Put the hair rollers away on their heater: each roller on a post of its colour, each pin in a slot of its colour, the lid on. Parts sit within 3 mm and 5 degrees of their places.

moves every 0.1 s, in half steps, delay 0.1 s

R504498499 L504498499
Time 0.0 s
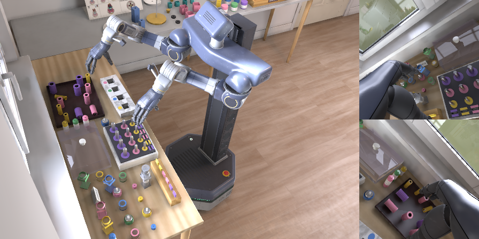C549 R415800591500600500422500437096t515488623i521606624m504606625r487607622l472604602e456797665 L478792506500600500578500563096t515512623i521394624m504394625r487393622l472396602e516790576

R504494499 L504494499
R502484500e500486500 L502484500e500486500
R502468500e500470500 L502470500e500472500
R504456499e500460498 L504458499e500460500
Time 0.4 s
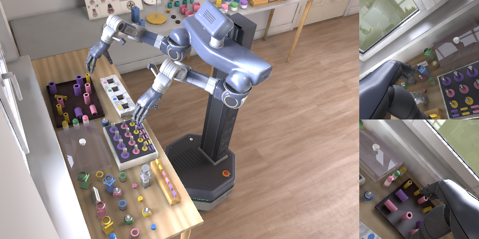C549 R415797590500600500422500437096t515488623i521606624m504606625r487607622l472604602e455795665 L478790506500600500578500563096t515512623i521394624m504394625r487393622l472396602e516788576

R504448499e498454498 L504448499e498452498
R504452499e498456498 L504452499e498456498
R504460499e500464498 L504462499e500464498
R502460500e500462500 L502460500e500462500
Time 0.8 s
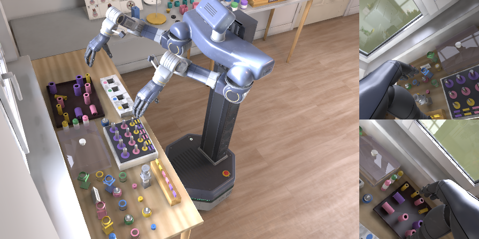C549 R415787590500600500422500437096t515488623i521606624m504606625r487607622l472604602e455786664 L478780506501600500578500563096t515512623i521394624m504394625r487393622l472396602e516778576

R502458500e500460500 L502458500e500460500
R504456501e500460500 L504458501e500460500
R504456501e500462498 L504458499e500460500
R504458499e500460500 L504458499e500460500
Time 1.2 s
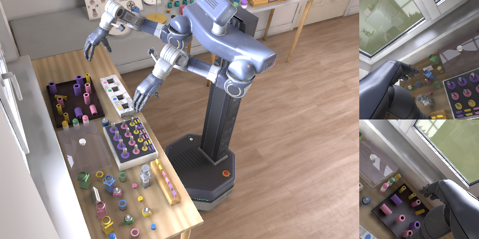C549 R415778591500600500422500437096t515488623i521606624m504606625r487607622l472604602e455777664 L478771506500600500578500563096t515512623i521394624m504394625r487393622l472396602e516770576

R504460499e500460500 L504460499e500462500
R502464500e500464500 L504466499e500466500
R502474500e502474502 L504474499e502472502
R504488499e502486500
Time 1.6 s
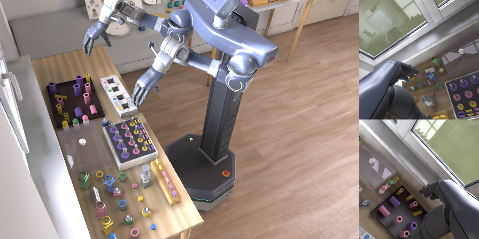C549 R415770590500600500422500437096t515488623i521606624m504606625r487607622l472604602e455768664 L478763506500600500578500563096t515512623i521394624m504394625r487393622l472396602e516761576

R504496499
hold
hold
hold
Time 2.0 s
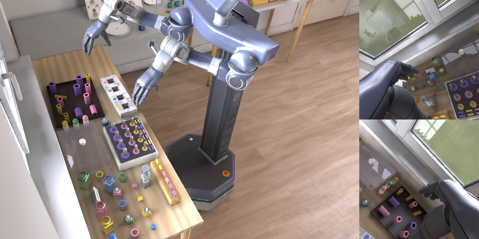C549 R415770590500600500422500437096t515488623i521606624m504606625r487607622l472604602e456767665 L478762506500600500578500563096t515512623i521394624m504394625r487393622l472396602e516759576

B500499501
B499492511
B497480529
L499498504 B496469545
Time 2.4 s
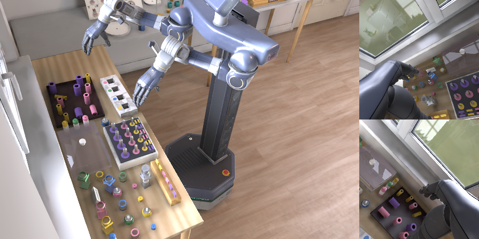C549 R414769588500600500424500435096t515488623i521606624m504606625r487607622l472604602e454766664 L479762505500600500576500565096t515512623i521394624m504394625r487393622l472396602e516759577

B496463553
B496463552
B496470542
B498483524
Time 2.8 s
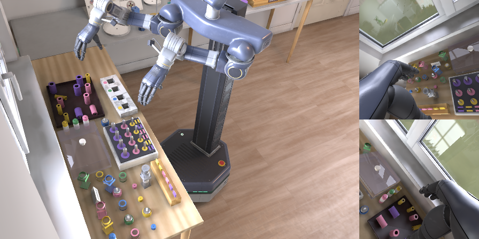C549 R406770580501600500435500424096t515488623i521606624m504606625r487607622l472604602e436767660 L483762508501600500565500576096t515512623i521394624m504394625r487393622l472396602e510759582

hold
hold
hold
hold
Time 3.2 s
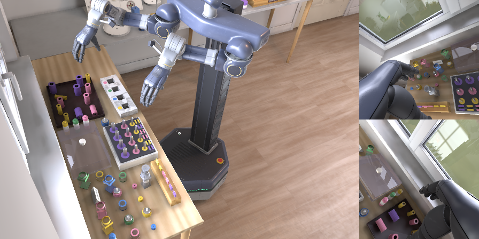C549 R406769576500600500437500423096t515488623i521606624m504606625r487607622l472604602e431766658 L485762506500600500563500577096t515512623i521394624m504394625r487393622l472396602e508759583

hold
hold
hold
hold
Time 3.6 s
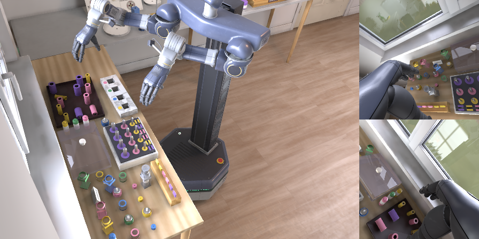C549 R405770578501600500437500423096t515488623i521606624m504606625r487607622l472604602e431767658 L484762507501600500564500577096t515512623i521394624m504394625r487393622l472396602e508759584

hold
hold
hold
Ri501500500r500492501l500499501
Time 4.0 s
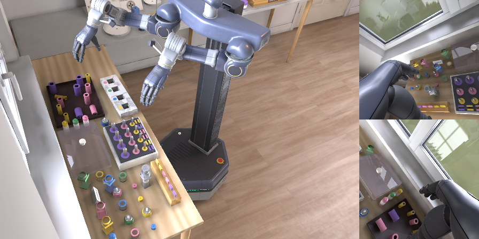C549 R406769577500600500437500423096t515488623i521606624m504606625r487607622l472604602e431766658 L485762507500600500563500577096t515512623i521394624m504394625r487393622l472396602e508759583

Ri502500500m501500500r500462496l502480507
Rm502500500r502437471l505448498
Ri502500500m502500500r502446450l507438471
Rr502473451l505459452
